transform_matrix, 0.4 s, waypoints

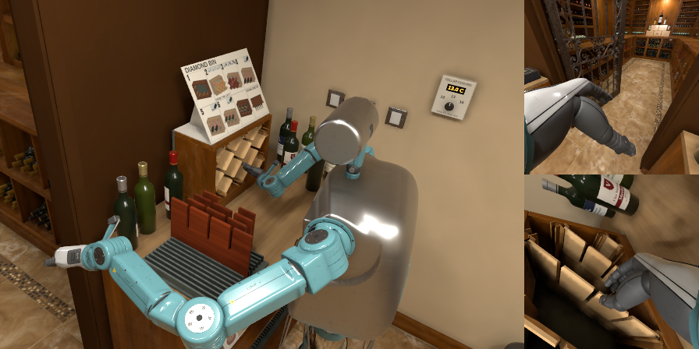R 529 -457 166, 96 -23 17, -6 -74 -67, 18, tips 15 30 125, 21 63 126, 4 63 125. L 669 360 254, 41 -52 -75, -80 -60 -3, 96, tips 16 9 124, 21 -100 126, 4 -103 126. Base. Camera -20 944 1053, 27 -81 -52, -92 -37 10
right matrix: -0.280 -0.056 0.958 0.529 -0.634 -0.739 -0.228 -0.457 0.720 -0.672 0.172 0.166; gripper: 0.018; thumb: 0.015 0.030 0.125; index: 0.021 0.063 0.126; middle: 0.004 0.063 0.125
left matrix: 0.431 -0.802 0.413 0.669 -0.613 -0.596 -0.518 0.360 0.662 -0.030 -0.749 0.254; gripper: 0.096; thumb: 0.016 0.009 0.124; index: 0.021 -0.100 0.126; middle: 0.004 -0.103 0.126
base: 0.000 0.000 0.000

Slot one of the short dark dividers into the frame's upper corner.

right matrix: -0.280 -0.056 0.958 0.529 -0.634 -0.739 -0.228 -0.457 0.721 -0.672 0.171 0.166; index: 0.021 0.064 0.126
left matrix: 0.145 -0.962 0.233 0.651 -0.822 -0.248 -0.513 0.227 0.551 -0.117 -0.826 0.260; thumb: 0.015 0.010 0.124; index: 0.021 -0.102 0.125
